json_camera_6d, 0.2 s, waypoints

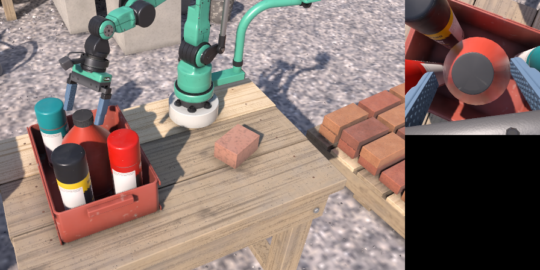R -250 -49 909, -28 92 28, -85 -37 38, 76. Camera 782, 4 -75 -66
{"arm": {"position": [-0.250, -0.049, 0.909], "rotation": [-0.451, 0.138, -0.882, -0.849, -0.371, 0.376], "gripper": 0.076}}

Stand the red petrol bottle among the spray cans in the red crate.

{"arm": {"position": [-0.233, -0.093, 0.894], "rotation": [-0.448, 0.157, -0.880, -0.854, -0.367, 0.369], "gripper": 0.076}}
